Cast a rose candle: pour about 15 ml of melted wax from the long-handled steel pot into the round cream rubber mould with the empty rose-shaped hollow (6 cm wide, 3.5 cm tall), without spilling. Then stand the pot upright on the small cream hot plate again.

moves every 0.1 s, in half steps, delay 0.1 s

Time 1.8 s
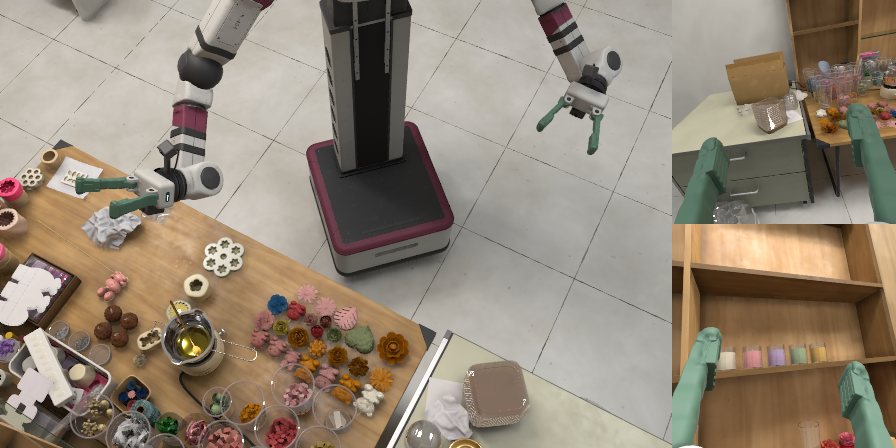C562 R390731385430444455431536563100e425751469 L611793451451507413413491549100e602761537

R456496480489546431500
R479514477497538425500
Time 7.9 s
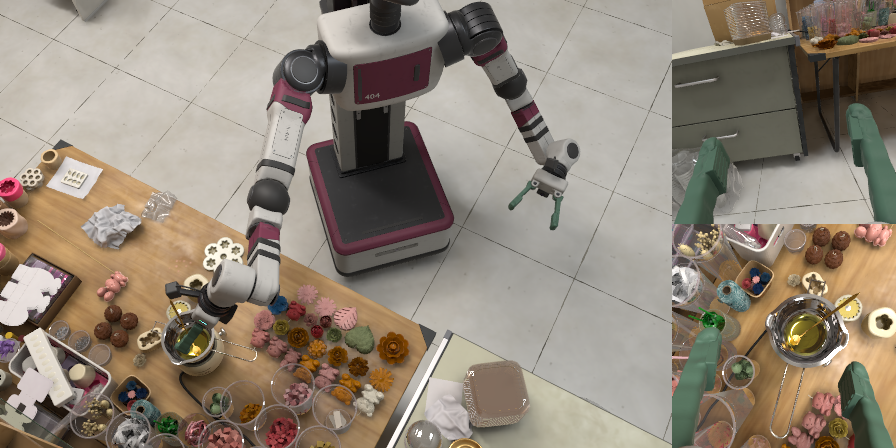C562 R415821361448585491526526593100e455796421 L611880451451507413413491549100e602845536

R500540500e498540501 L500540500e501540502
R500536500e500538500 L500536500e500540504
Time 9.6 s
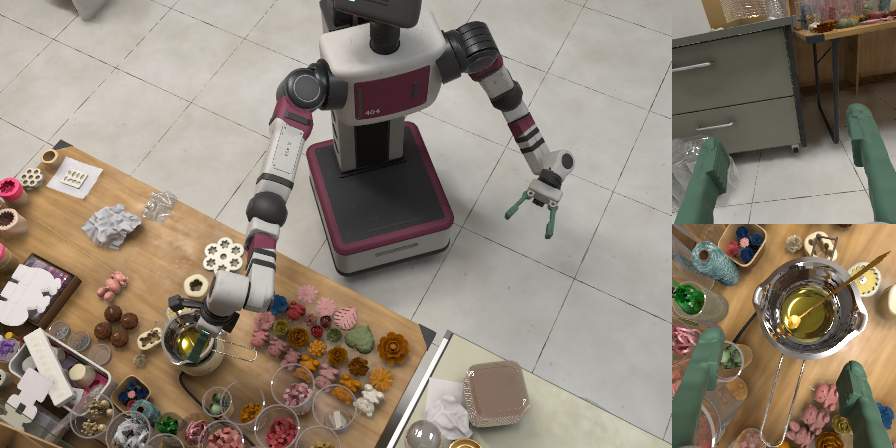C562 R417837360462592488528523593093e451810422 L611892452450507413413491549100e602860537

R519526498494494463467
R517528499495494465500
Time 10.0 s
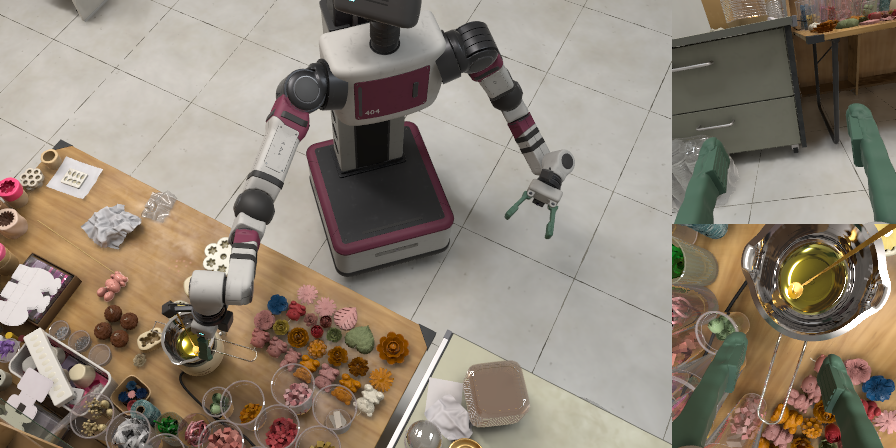C562 R421844360491598484529518594053e442810425 L611892452450507413413491549100e602860537

R510534498495496469500
R507536497496496476500
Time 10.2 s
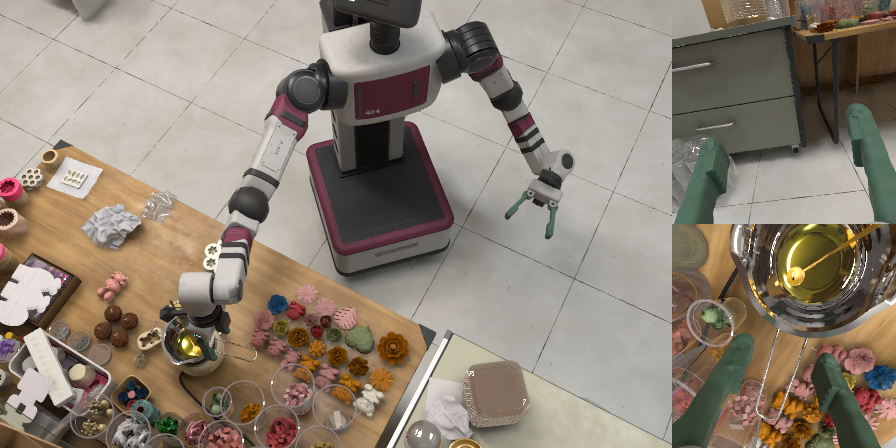C562 R423847360502599483530516594052e441810425 L611892452450507413413491549100e602860537

R503536497498498486500
R501530497
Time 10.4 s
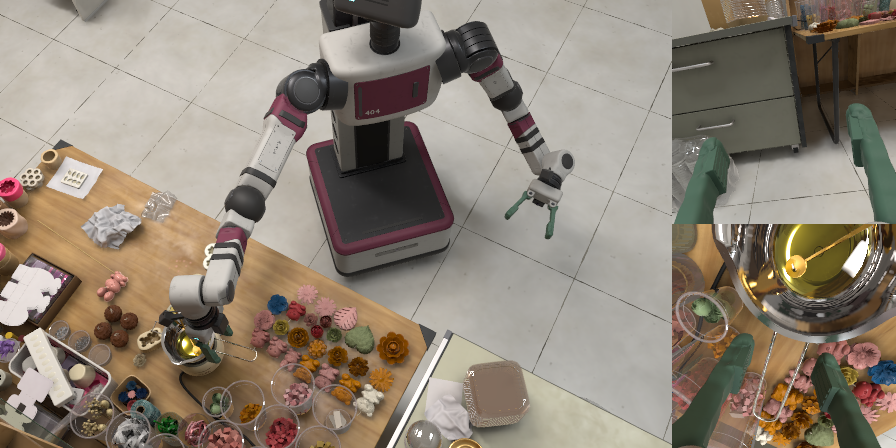C562 R423851359511598482530514594052e439810426 L611892452450507413413491549100e602860537

R499516498
R497504499498500501500
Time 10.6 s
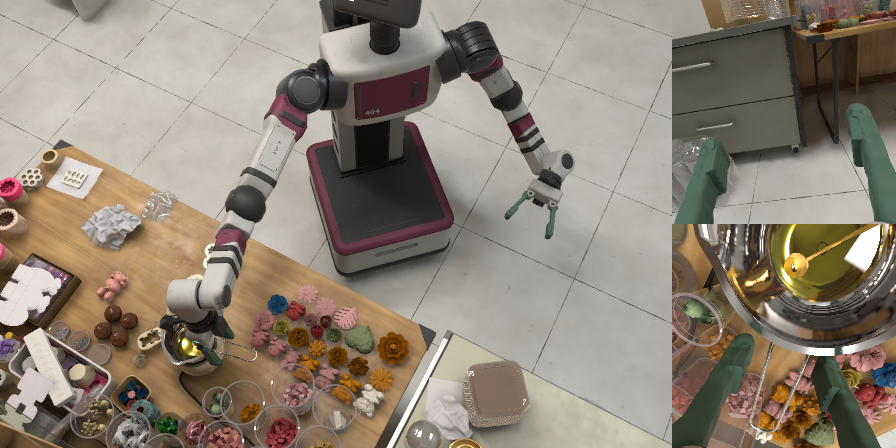C562 R424854359514597482530513594052e440810426 L611892452450507413413491549100e602860537

hold
hold
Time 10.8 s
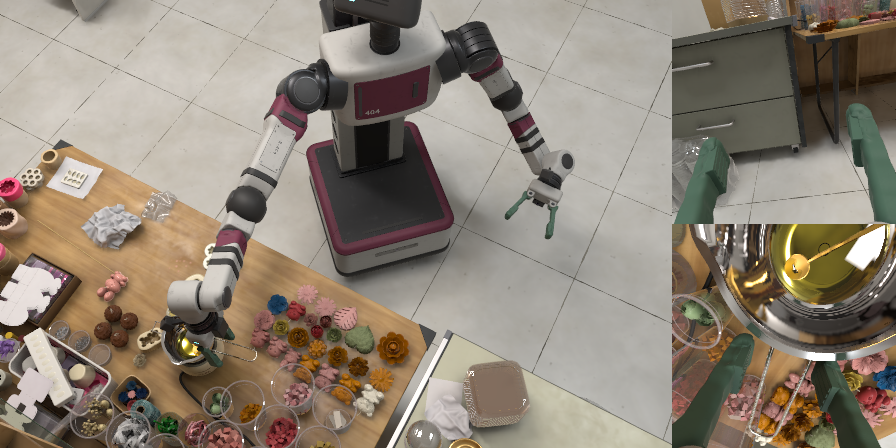C562 R423855359514597481530514594052e440810426 L611892452450507413413491549100e602860537

R500500500500500500465
hold
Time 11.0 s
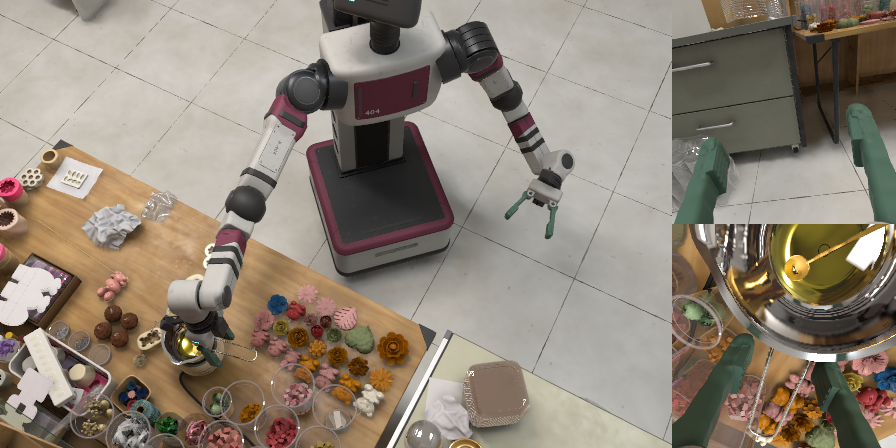C562 R423855359513597481530514594052e440810426 L611892452450507413413491549100e602860537

hold
hold
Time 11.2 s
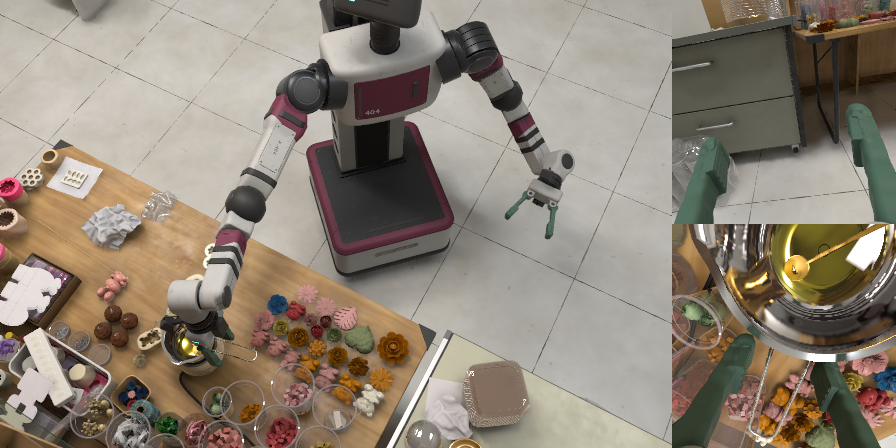C562 R423855359514597481530514594044e440810426 L611892452450507413413491549100e602860537

hold
hold
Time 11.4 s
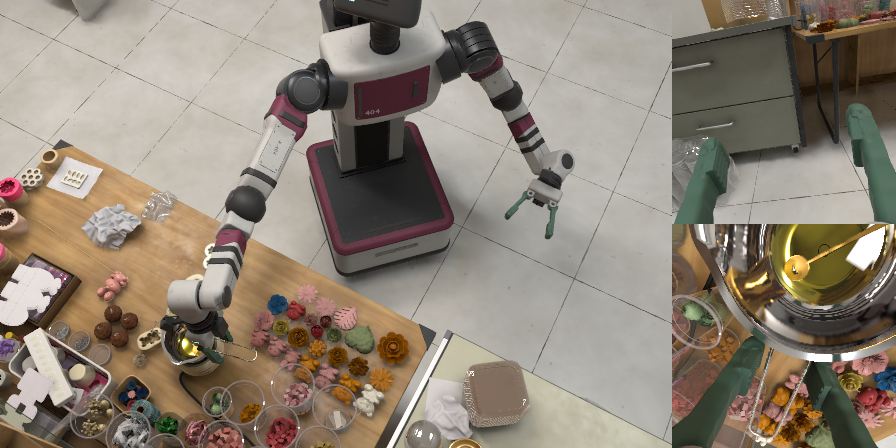C562 R423855359514597481530514594031e440810426 L611892452450507413413491549100e602860537

hold
hold
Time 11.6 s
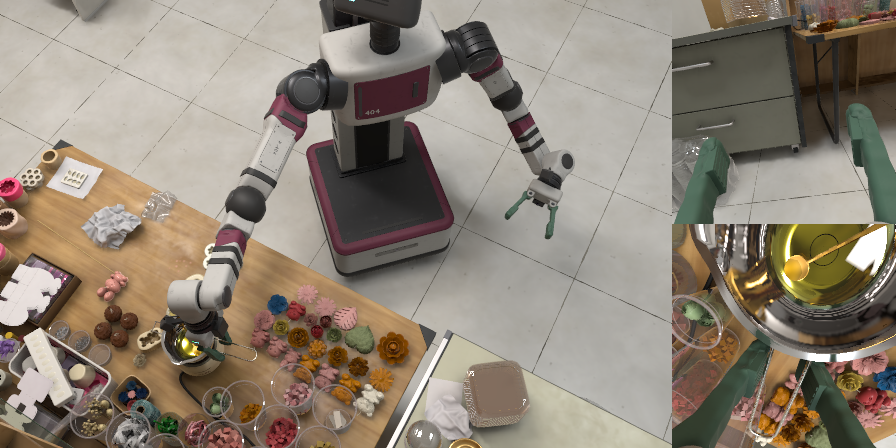C562 R423855359514597481530514594023e440810426 L611892452450507413413491549100e602860537

hold
hold
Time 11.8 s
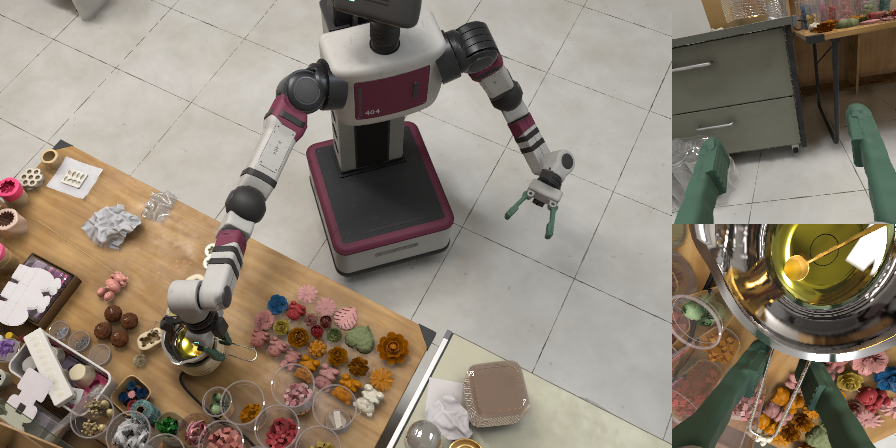C562 R423855359513597481530514594023e440810426 L611892452450507413413491549100e602860537

R500500500500500500490
hold
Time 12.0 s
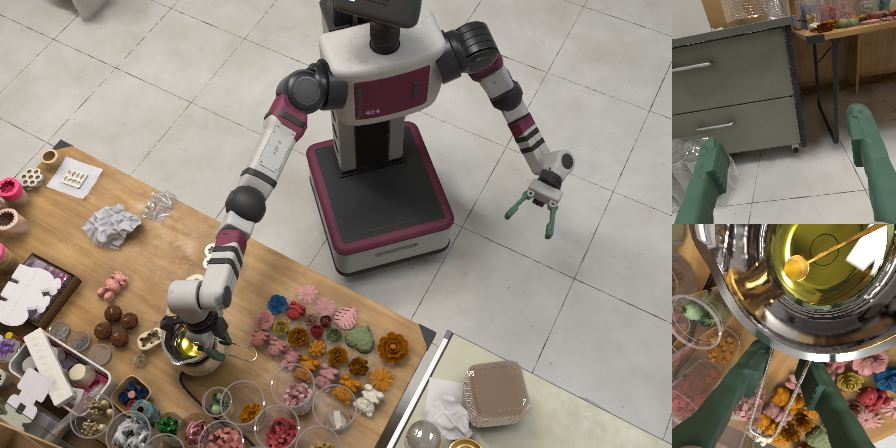C562 R423855359513597481530514594023e440810426 L611892452450507413413491549100e602860537

hold
hold
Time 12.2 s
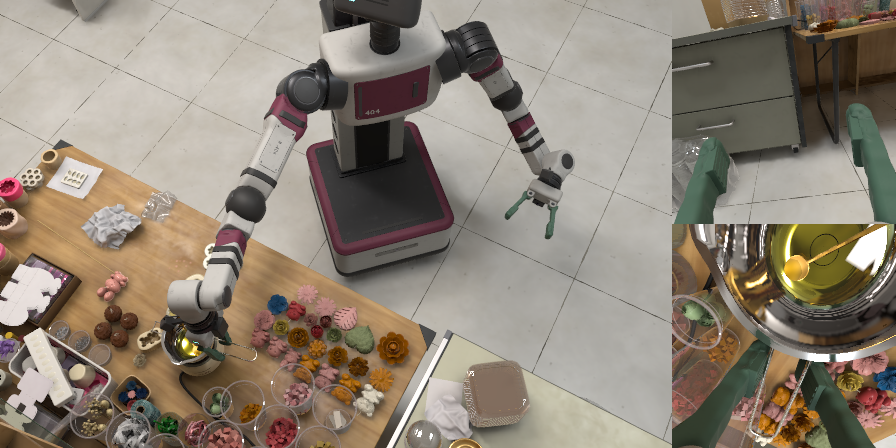C562 R423855359513597481530514594023e440810426 L611892452450507413413491549100e602860537

hold
R501490502
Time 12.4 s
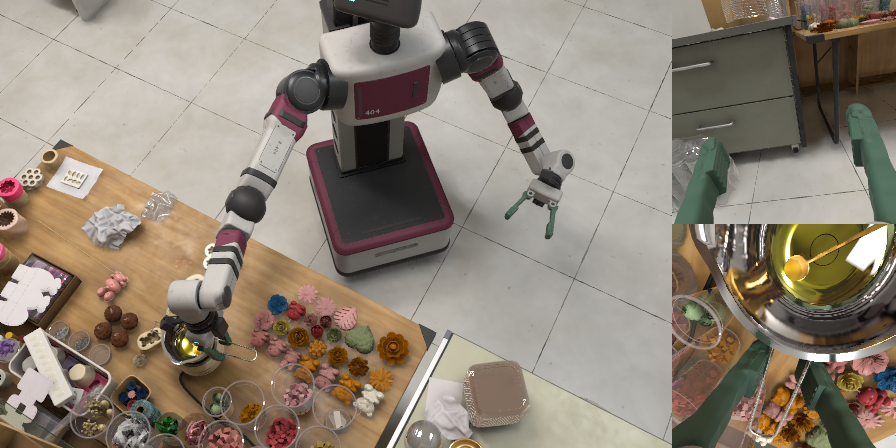C562 R423855359513597481530514594022e440810426 L611892452450507413413491549100e602860537

R497478503
R491466510500502500500
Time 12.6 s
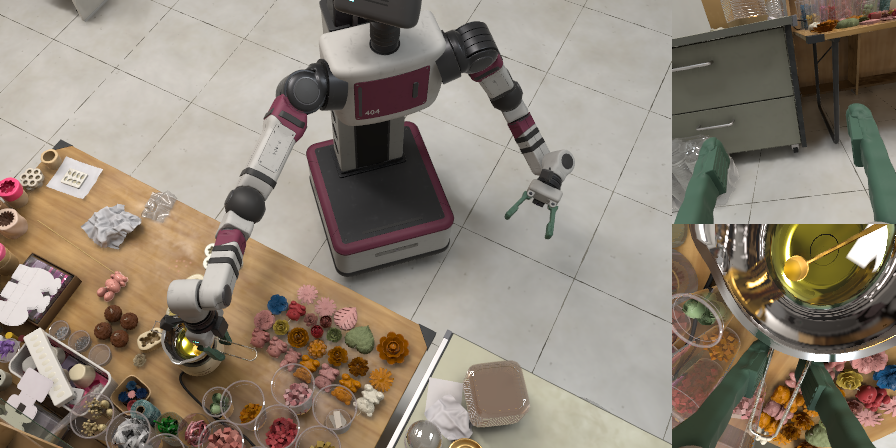C562 R423854359514597481530514594022e439810426 L611892452450507413413491549100e602860537

R486460517498506501500
R477470523489510505500
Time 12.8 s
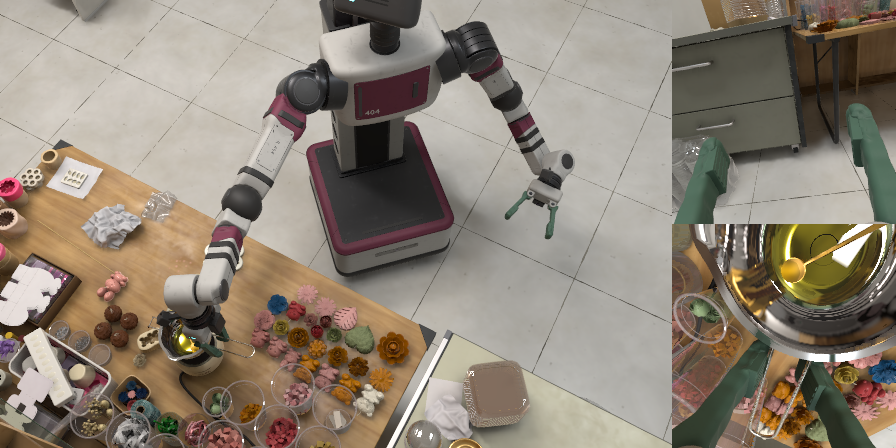C562 R422849360513597480532515594022e438810427 L611892452450507413413491549100e602860537

R475484527482510508500
R477494528480508509500
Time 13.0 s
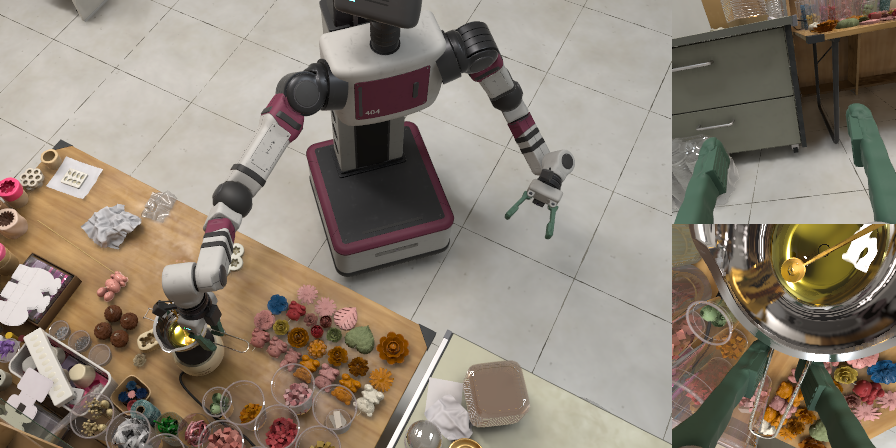C562 R419847363510596475535521591022e431813431 L611892452450507413413491549100e602860537

R480498524477508508500
R482502523475508509500
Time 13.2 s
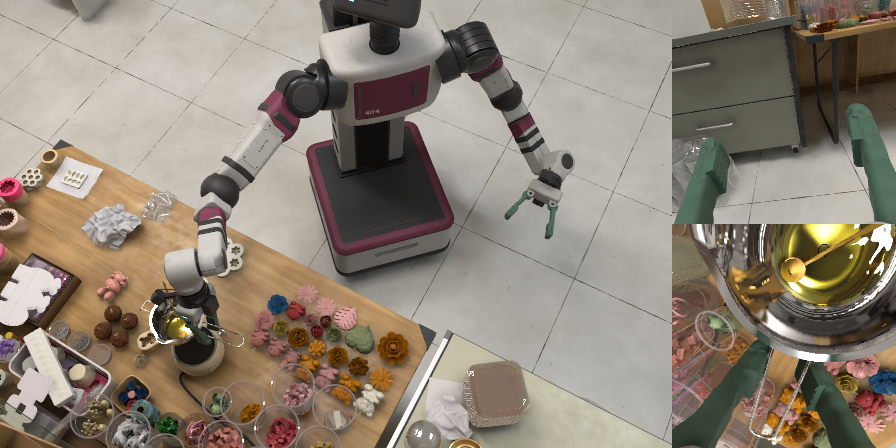C562 R417846366505594467537529588022e423817439 L611892452450507413413491549100e602860537

R480504524474508511500
R480506524475508513500
